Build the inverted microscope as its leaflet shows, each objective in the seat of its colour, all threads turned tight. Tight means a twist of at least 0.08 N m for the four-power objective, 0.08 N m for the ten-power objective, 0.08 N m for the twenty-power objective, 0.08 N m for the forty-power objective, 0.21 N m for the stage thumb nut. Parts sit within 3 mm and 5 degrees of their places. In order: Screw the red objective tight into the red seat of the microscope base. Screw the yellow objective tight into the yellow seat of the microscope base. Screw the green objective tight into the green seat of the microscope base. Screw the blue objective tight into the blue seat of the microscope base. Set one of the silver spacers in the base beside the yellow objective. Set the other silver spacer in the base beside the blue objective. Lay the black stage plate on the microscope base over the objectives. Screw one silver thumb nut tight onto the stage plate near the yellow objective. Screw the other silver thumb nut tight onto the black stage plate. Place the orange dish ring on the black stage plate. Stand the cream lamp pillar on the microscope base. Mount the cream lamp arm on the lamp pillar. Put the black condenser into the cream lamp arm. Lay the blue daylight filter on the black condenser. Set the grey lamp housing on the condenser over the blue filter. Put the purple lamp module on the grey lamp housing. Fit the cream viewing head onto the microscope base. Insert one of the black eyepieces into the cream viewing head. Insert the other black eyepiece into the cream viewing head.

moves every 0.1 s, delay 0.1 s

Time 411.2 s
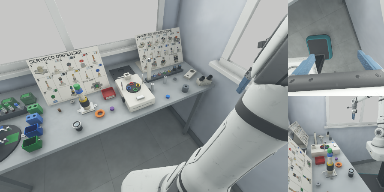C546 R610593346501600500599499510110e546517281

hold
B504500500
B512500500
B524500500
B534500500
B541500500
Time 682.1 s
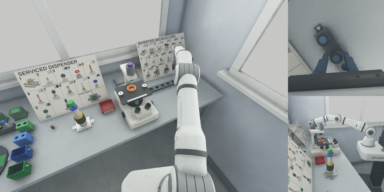C546 R568660452521598499494500400040e545585362

hold
hold
R500499500500500500460
hold
hold
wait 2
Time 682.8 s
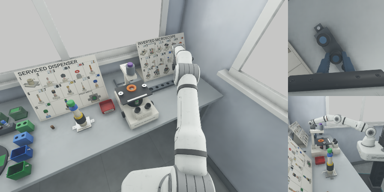C546 R568660453521598499494500400029e545585363

hold
R500498500
R500487499
R498473497
R493464488502502501500
R487465477503504502500
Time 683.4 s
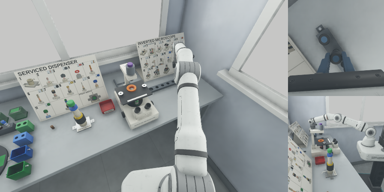C547 R568653452521598499494500400028e544582362

R482471467504505502500
R478478462504505502500
R474481456504506503500
R472481451504507504500
R470481447505508504500
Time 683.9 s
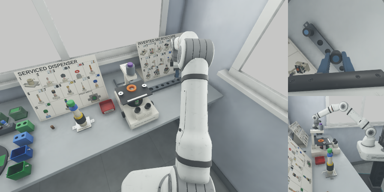C547 R557640433517598505484508402028e540553346

R468482446505508505500
R468482445505508505500
R469482444505508505500
R468482444504508505500
R468483444504508505500
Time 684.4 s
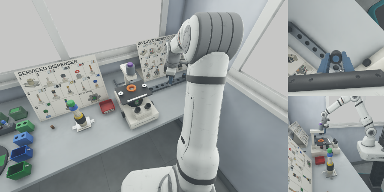C546 R541631406510599514469516406028e534529319

R467484445504509505500
R467484445504509505500
R467484445504508506500
R467485445505508506500
R466487445505508506500
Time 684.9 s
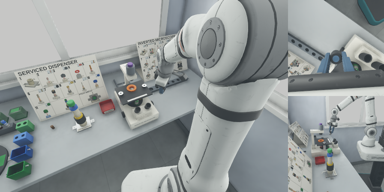C546 R524622377503598521454520414028e531517289

R466490448504508506500
R471502463502506505500
R478514481501504503500
R487514495500502502500
hold
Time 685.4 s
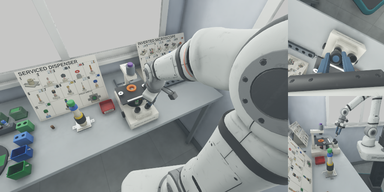C546 R509623358499596527443521421028e533515268

hold
hold
hold
R500500500
R499504502
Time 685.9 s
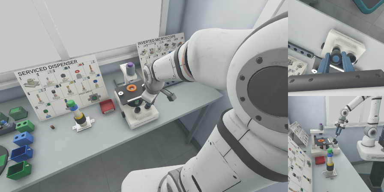C546 R509623358498596527443521421028e532515269

R497511505501501500500
R496514507
R497511505
R498507503
R499506503
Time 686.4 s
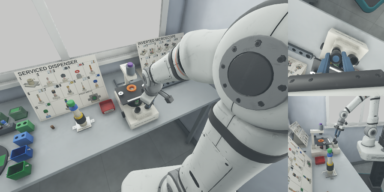C546 R508628361498596528442522421028e531515274

R499505502
hold
R500500500
hold
hold
R499505502
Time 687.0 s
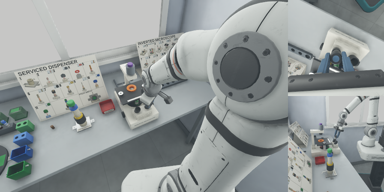C546 R507630361498596528442522421028e530515276

R498510505
R498511505
R498508504
hold
hold
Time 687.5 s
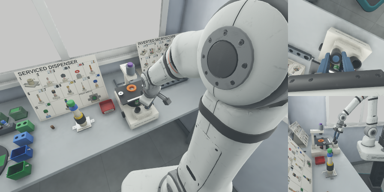C546 R506634363498596528442522421028e529516280

hold
R500501500500500500512
R500500500
R500499500
R501496499
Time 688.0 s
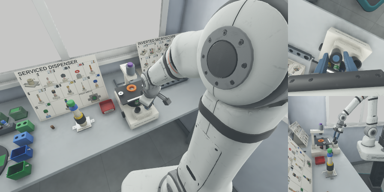C546 R507634363498596528442522421040e529516280

R503485494
R508475493499499499500
R522474509499495496500
R535482530498491493500
R541495547497488490500
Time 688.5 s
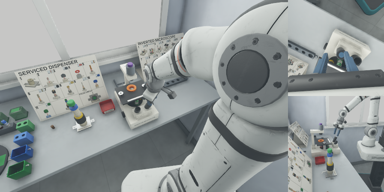C546 R513625365500596527447523419040e531515275

R541505554497487489500
R541510556497487489500
R541511557496487489500
R540511557496487490500
R540512557496487490500
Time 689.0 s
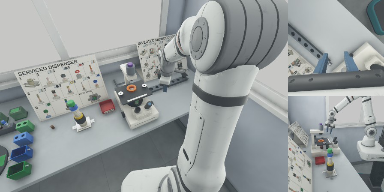C546 R534627392512597522471524407040e531519298

R540513557496487490500
R540513557496487489500
R539514557495487490500
R538514556495488490500
R539515557495488490500
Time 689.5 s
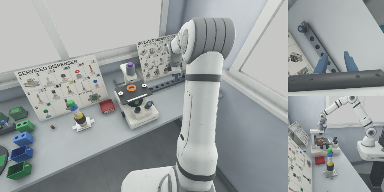C546 R554634420524596517497518402040e535533325

R538515556495487490500
R537516555494488491500
R536516553494488492500
R532518548495489492500
R528520541496491493500
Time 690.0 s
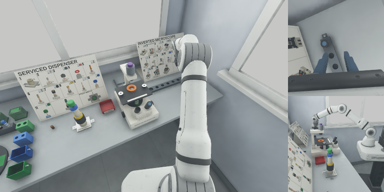C547 R574641448535593513519506402040e542558349

R520525530497494495500
R513528520498496497500
R506519510499498498500
hold
hold
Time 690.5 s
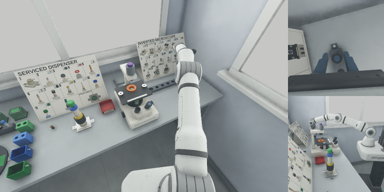C547 R582652459540591511527500404040e545582361

hold
R498507498
R496513497
R497517497
R499517499
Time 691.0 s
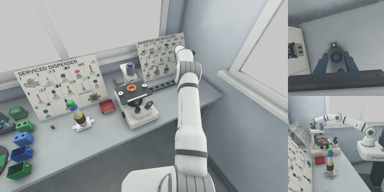C546 R581655459540591512527500404040e545582361

R500512500
R500505500
hold
hold
hold
R500500500500499500460
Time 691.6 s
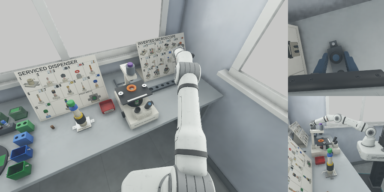C546 R580660458540591512527500404040e545583362

hold
R500499499500500500500
hold
hold
R500500500
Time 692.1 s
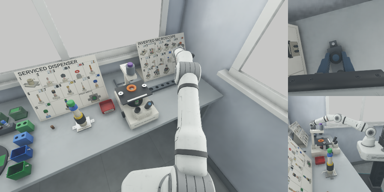C546 R580659458540591512528500404028e545583362

R500498500
R500487500
R498474497
R491465487501501501500
R482463476503502501500
R474467466504503502500
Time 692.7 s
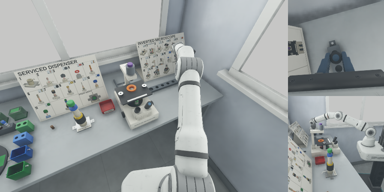C547 R578649455540591513527502404028e544576359

R470474460504504502500
R467478455504505503500
R465479453504505503500
R463479451504505503500
R463480451504504504500
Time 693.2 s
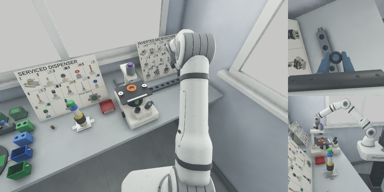C546 R562636434537591518520511403028e537547341

R463480451505504504500
R464480450505505504500
R463481450504505503500
R463482451504505503500
R463483451504505504500
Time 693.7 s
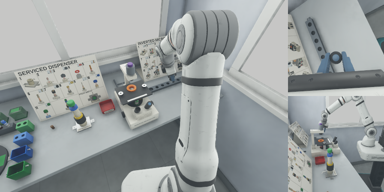C546 R542626408533591523511520403028e530528317

R463482451504505504500
R463482451504505504500
R462483451504504504500
R462484451504504504500
R462486451504505504500
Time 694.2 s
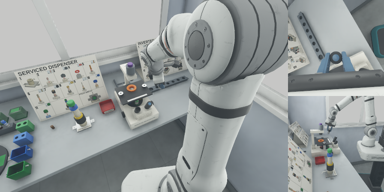C546 R523618383529591528502529404028e527518291

R461490451504505504500
R460495451504505504500
R460503451503504504500
R462512455502504504500
R470521471501503503500
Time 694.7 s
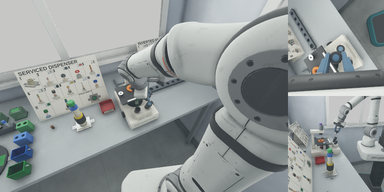C546 R503616358526591533492536407028e531515271

R479525488
R488518498500501501500
hold
hold
hold
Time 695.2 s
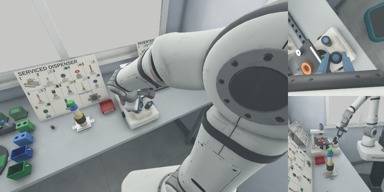C546 R495623352524591533489537408028e528515274

hold
hold
R498507502500499500500
R496515505
R496515506500499500500
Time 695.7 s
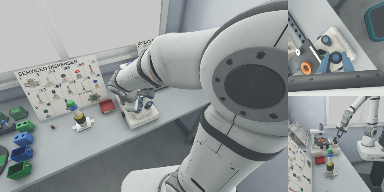C546 R495625353524591533489537408028e527515274

R497510504
R499506502
R499505503
R499504502
hold
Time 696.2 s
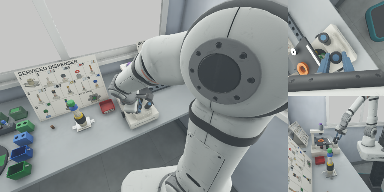C546 R494630354524591533490536407028e524516279

hold
R500499500
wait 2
R499505503
R498510505
R497511505
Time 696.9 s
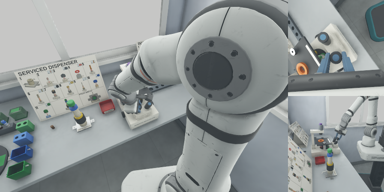C546 R493632355524591533490537407028e523516280

R498507504
R499503502
hold
hold
R500501501500500500532
R500500501
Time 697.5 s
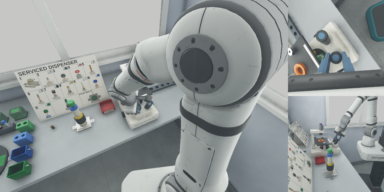C546 R493634356524591533490537407028e521517283

R500499500
R501496498
R503487494
R507476490
R519466488496500503500
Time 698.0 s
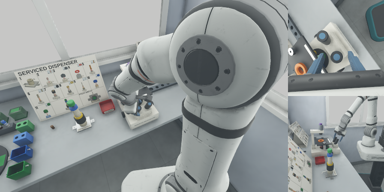C547 R493632355524591533490537407060e522516281

R532462490492500505500
R543468497488500508500
R547476503486500509500
R549482507485500510500
R549484508485500510500
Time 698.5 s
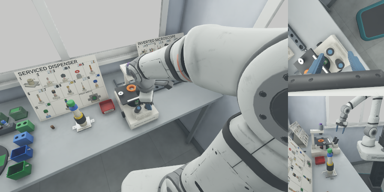C546 R510616353514597520487522403060e534515266

R543487507487500509500
R534490506490500507500
R520494503494500504500
hold
hold
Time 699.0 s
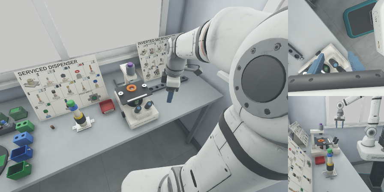C546 R529610355499600500485500401060e533515269

hold
hold
hold
R500500500
hold
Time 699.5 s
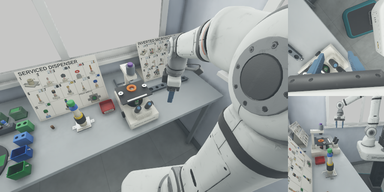C546 R530609355500600500485500401060e533515269

hold
hold
hold
hold
hold
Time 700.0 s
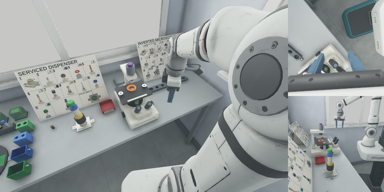C546 R530610355500600500485500401060e533515269

done
